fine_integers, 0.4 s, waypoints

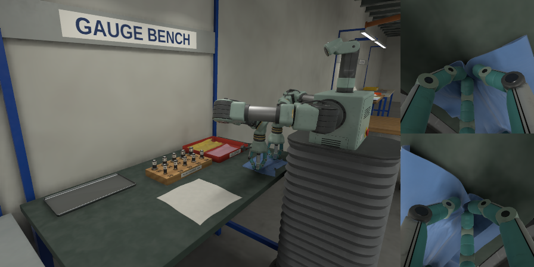R 348 -96 877, 1 0 -100, -100 2 -1, 10, tips 0 -19 149, 8 5 147, -9 5 146. L 351 100 877, 0 0 -100, 100 -1 0, 8, tips 0 17 148, 9 -5 146, -8 -4 146. Base. Camera -192 1156 1372, 64 -72 -26, -75 -67 0
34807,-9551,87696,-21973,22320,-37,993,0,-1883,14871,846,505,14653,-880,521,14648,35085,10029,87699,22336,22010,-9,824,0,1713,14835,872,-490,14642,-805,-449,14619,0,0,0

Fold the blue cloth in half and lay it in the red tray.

34350,-9630,87234,-22099,22434,165,0,0,-1188,14665,897,471,14640,-901,534,14654,34695,10140,87301,22436,22102,-155,0,0,212,14335,898,-498,14678,-804,-502,14687,-5,0,0
